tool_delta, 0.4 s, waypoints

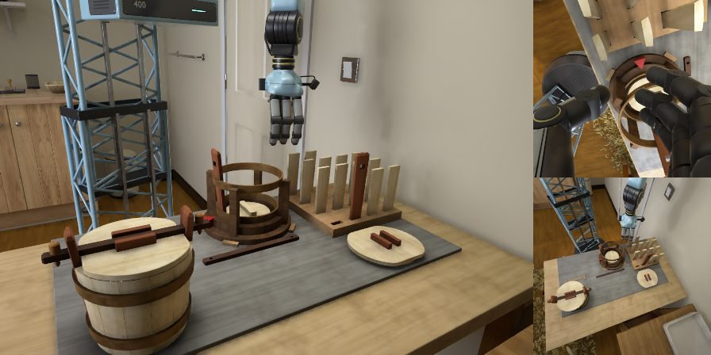R 48 237 1023, 1 100 -4, 18 -5 -98, 30, tips 0 -27 176, 30 37 178, 0 26 178, -30 36 178. Base. Camera 471, 1 34 94, 100 -3 0

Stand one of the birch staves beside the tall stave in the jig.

R548467533499502463501t500500500i500500501m500500500r500501500 B500500500
